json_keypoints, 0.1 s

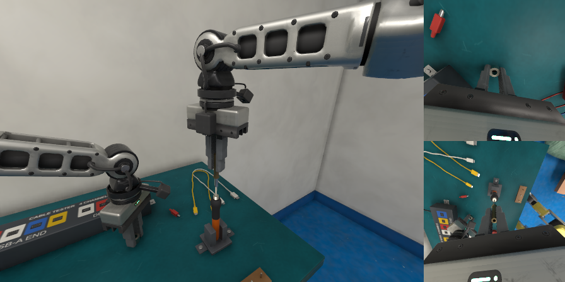R 463 -9 215, 1 0 -100, -57 -82 0, 10. L 462 191 15, 0 0 -100, -98 20 0, 20. Base. Camera 133 0 387, 94 0 -34, 0 -100 0
{"right": {"points": [462.3, -8.8, 334.8, 471.6, 3.0, 214.8, 454.7, -21.4, 214.8]}, "left": {"points": [462.1, 190.8, 134.7, 442.7, 194.7, 14.7, 481.5, 186.8, 14.7]}, "base": [0.0, 0.0, 0.000]}

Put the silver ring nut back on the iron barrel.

{"right": {"points": [462.3, -8.7, 331.8, 469.0, -0.7, 211.8, 457.3, -17.6, 211.8]}, "left": {"points": [462.1, 190.9, 134.5, 452.5, 192.8, 14.4, 472.0, 188.8, 14.5]}}
